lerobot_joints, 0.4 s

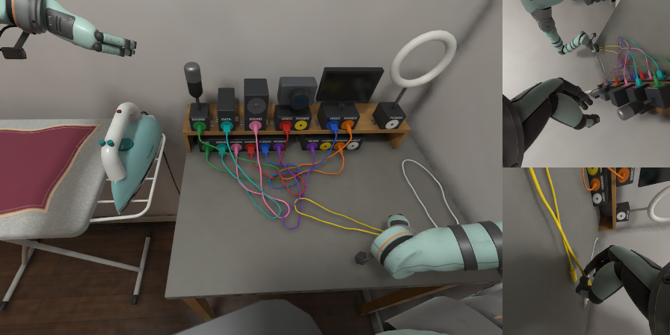R joints 0 86 -54 137 43 -121 138, 208 -471 40, -26 -51 -82, 83 -55 8, 0, tips 14 30 90, 16 45 92, 6 37 55. L joints 84 32 -32 46 148 -100 -102, 636 46 380, 53 -66 -53, 78 63 0, 20, tips 13 -23 105, 18 -55 105, 4 -56 105. Torso joints 266. Base. Head -19 46. Camera 120 -27 607, 57 -22 -79, -32 -95 3
{"right_j1.pos": 0.4, "right_j2.pos": 86.1, "right_j3.pos": -53.9, "right_j4.pos": 137.3, "right_j5.pos": 43.2, "right_j6.pos": -121.2, "right_j7.pos": 138.0, "right_grip.pos": 0, "right_thumb_x.pos": 14.3, "right_thumb_y.pos": 30.0, "right_thumb_z.pos": 90.2, "right_index_x.pos": 15.7, "right_index_y.pos": 45.2, "right_index_z.pos": 91.8, "right_middle_x.pos": 5.7, "right_middle_y.pos": 36.8, "right_middle_z.pos": 55.4, "left_j1.pos": 84.1, "left_j2.pos": 31.9, "left_j3.pos": -32.4, "left_j4.pos": 45.9, "left_j5.pos": 147.5, "left_j6.pos": -100.2, "left_j7.pos": -101.6, "left_grip.pos": 25, "left_thumb_x.pos": 12.9, "left_thumb_y.pos": -23.0, "left_thumb_z.pos": 104.7, "left_index_x.pos": 17.7, "left_index_y.pos": -55.5, "left_index_z.pos": 105.3, "left_middle_x.pos": 3.6, "left_middle_y.pos": -55.8, "left_middle_z.pos": 105.4, "t1.pos": 266.3, "forward.pos": 0.0, "left.pos": 0.0, "turn_left.pos": 0.0, "pan.pos": -19.0, "tilt.pos": 46.5}

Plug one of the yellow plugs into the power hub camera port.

{"right_j1.pos": 1.5, "right_j2.pos": 87.0, "right_j3.pos": -54.4, "right_j4.pos": 137.6, "right_j5.pos": 41.2, "right_j6.pos": -118.4, "right_j7.pos": 134.7, "right_grip.pos": 1, "right_thumb_x.pos": 15.0, "right_thumb_y.pos": 33.1, "right_thumb_z.pos": 88.9, "right_index_x.pos": 16.2, "right_index_y.pos": 42.1, "right_index_z.pos": 90.8, "right_middle_x.pos": 5.7, "right_middle_y.pos": 36.8, "right_middle_z.pos": 56.2, "left_j1.pos": 84.1, "left_j2.pos": 31.9, "left_j3.pos": -32.4, "left_j4.pos": 45.9, "left_j5.pos": 147.6, "left_j6.pos": -100.2, "left_j7.pos": -101.6, "left_grip.pos": 25, "left_thumb_x.pos": 12.8, "left_thumb_y.pos": -22.7, "left_thumb_z.pos": 104.8, "left_index_x.pos": 17.7, "left_index_y.pos": -55.5, "left_index_z.pos": 105.5, "left_middle_x.pos": 3.6, "left_middle_y.pos": -55.9, "left_middle_z.pos": 105.4, "t1.pos": 266.3, "forward.pos": 0.0, "left.pos": 0.0, "turn_left.pos": 0.0, "pan.pos": -19.0, "tilt.pos": 46.5}
